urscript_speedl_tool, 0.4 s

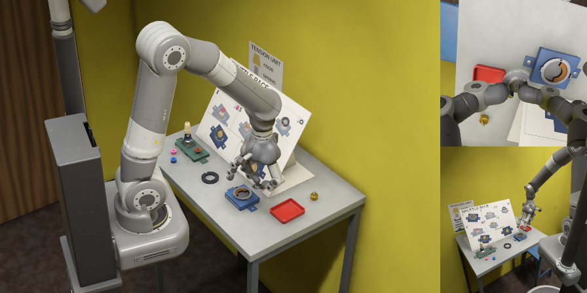R 115 1293 1556, 1 100 -2, -72 2 70, 10, tips 0 -18 158, 30 95 176, 0 15 160, -30 95 176. Camera 2263, 0 60 80, 100 0 0

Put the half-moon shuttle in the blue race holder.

speedl(in_tool([-0.027, 0.147, 0.113, 0.02, -0.01, -0.68]), a=5)
rq_move(255)
set_thumb([0.000, 0.000, 0.000])
set_index([0.000, 0.000, 0.000])
set_middle([0.000, 0.000, 0.000])
set_ring([0.000, 0.000, 0.000])
